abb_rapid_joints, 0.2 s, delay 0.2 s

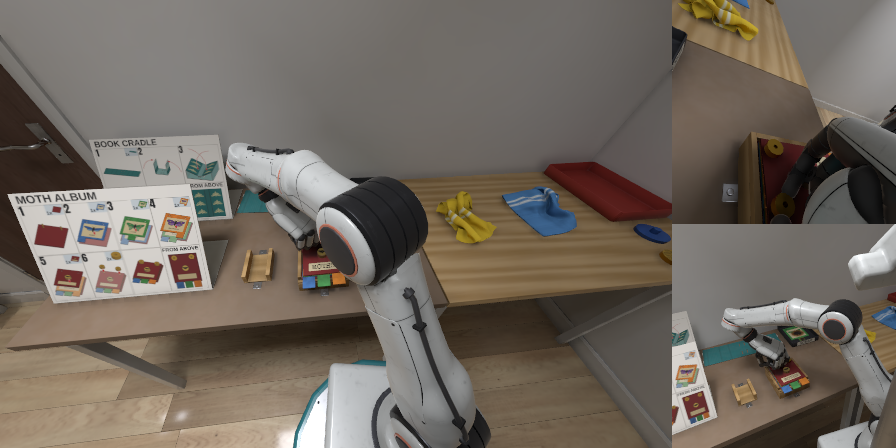R joints -43 27 82 -65 132 107, 476 274 58, 2 0 -100, -36 -93 0, 9, tips 23 44 155, 25 87 156, 9 63 90, -14 59 81, -31 59 73. Torso joints 304. Base. Camera 23 163 594, 71 4 -70, 6 -100 0
MoveAbsJ [-42.8,26.8,81.5,-64.8,131.7,106.6], vmax, fine, tool0;
g_MoveTo 9.4;
Set_thumb [23.2,44.2,154.8];
Set_index [25.0,86.7,156.5];
Set_middle [9.2,63.0,90.2];
Set_ring [-14.1,59.4,81.1];
Set_little [-31.1,59.2,73.3];
Set_torso [304.1];
Set_base [0.0,0.0,0.0];

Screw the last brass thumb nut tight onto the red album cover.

MoveAbsJ [-46.7,19.3,92.4,-65.2,114.1,97.4], vmax, fine, tool0;
g_MoveTo 12.5;
Set_thumb [23.2,40.9,154.8];
Set_index [24.9,89.6,156.7];
Set_middle [9.2,61.5,90.9];
Set_ring [-13.2,58.2,81.6];
Set_little [-31.0,58.0,73.8];
Set_base [0.1,0.0,0.0];
